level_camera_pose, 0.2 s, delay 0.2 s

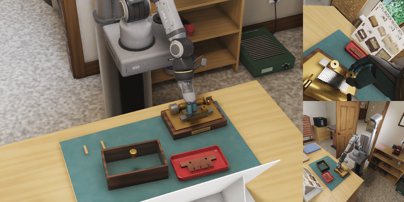R 91 1129 1278, -1 99 13, 14 13 -98, 15, tips 12 26 104, 21 54 105, 6 54 105. Base. Camera 1221, -2 65 76, 100 3 0
R523782570499599513514513402015t500500500i500500500m500500500 B500500500

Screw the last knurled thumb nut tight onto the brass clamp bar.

R523782569507599509435512425001t501504499i499496499m500497499
